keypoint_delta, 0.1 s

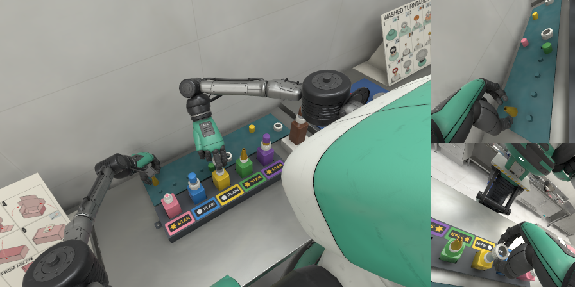R -51 603 475, 1 100 -1, 31 -1 -95, 27, tips 15 25 124, 24 68 125, 6 67 125, -10 42 56, -22 42 51. L -291 723 510, 0 100 0, -26 0 -97, 31, tips 15 -24 124, 24 -70 125, 7 -70 125, -10 -40 66, -21 -39 60. Base. Camera 776, -7 74 66, 100 10 0

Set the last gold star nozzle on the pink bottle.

R500523500504499487495500514t501515496i499491498m500491497r500500500l500500500 L500521500501501506498501495t500495500i500504500m500505500r500500500l501500499 B500500500
